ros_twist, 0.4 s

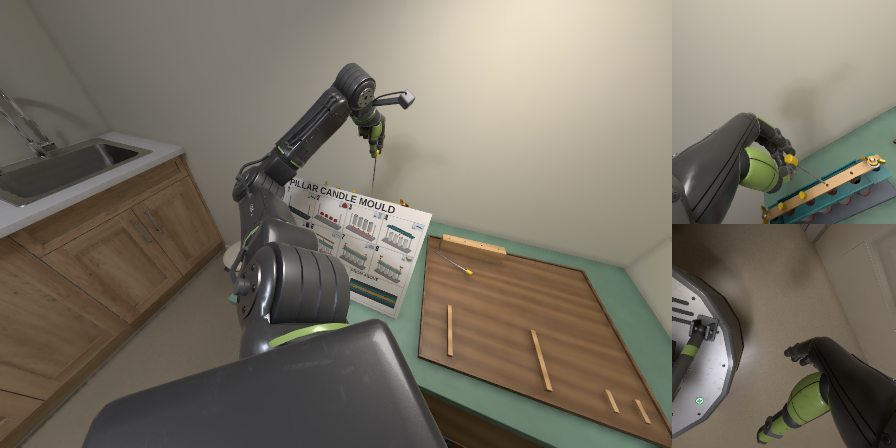R 123 -332 437, -71 23 -67, 61 -28 -74, 96, tips 15 -12 123, 21 106 124, 4 106 125, -13 107 122, -28 104 102. L 335 644 1151, 13 5 -99, -63 -76 -12, 2, tips 16 -35 124, 24 -57 126, 6 -48 122, -10 -43 56, -22 -41 51. Base. Head 73 42. Camera 45 82 1427, 22 71 -67, 96 -29 0

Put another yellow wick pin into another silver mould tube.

right_twist: {linear: {x: 0.000, y: 0.000, z: 0.000}, angular: {x: 0.00, y: 0.00, z: 0.00}}
right_gripper: {position: 0.096}
right_thumb: {thumb_x: 0.000, thumb_y: 0.000, thumb_z: 0.000}
right_index: {index_x: 0.000, index_y: 0.000, index_z: 0.000}
right_middle: {middle_x: 0.000, middle_y: 0.000, middle_z: 0.000}
right_ring: {ring_x: 0.000, ring_y: 0.000, ring_z: 0.000}
right_little: {little_x: 0.000, little_y: 0.000, little_z: 0.000}
left_twist: {linear: {x: 0.000, y: 0.002, z: -0.024}, angular: {x: 0.00, y: 0.00, z: 0.00}}
left_gripper: {position: 0.000}
left_thumb: {thumb_x: 0.000, thumb_y: 0.000, thumb_z: 0.000}
left_index: {index_x: 0.000, index_y: 0.000, index_z: 0.000}
left_middle: {middle_x: 0.000, middle_y: 0.000, middle_z: 0.000}
left_ring: {ring_x: 0.000, ring_y: 0.000, ring_z: 0.000}
left_little: {little_x: 0.000, little_y: 0.000, little_z: 0.000}
cmd_vel: {linear: {x: 0.000, y: 0.000}, angular: {z: 0.000}}
head: {pan: 0.00, tilt: 0.00}
